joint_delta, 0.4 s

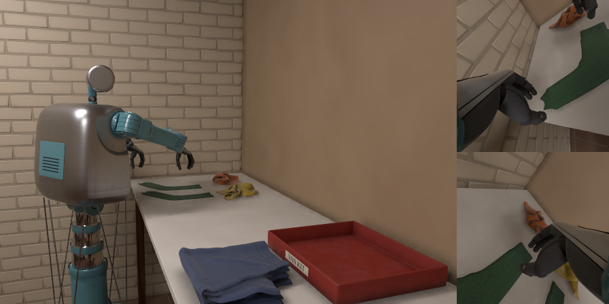R joints 77 4 -74 64 30 -87 80, 626 -48 121, 0 0 -100, 92 -40 0, 38, tips 15 20 124, 21 73 125, 4 73 125. L joints 74 52 -81 118 39 -76 72, 500 206 120, 0 1 -100, -100 -2 0, 42, tips 15 -18 124, 21 -75 125, 4 -75 125. Torso joints 324. Base. Camera -1028 -1483 520, 82 56 -14, 56 -83 1

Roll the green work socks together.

R472495495417480575490499t500500500i500500500m500500500 L479458471392484608437501t500500500i501501500m500500500 B500500500
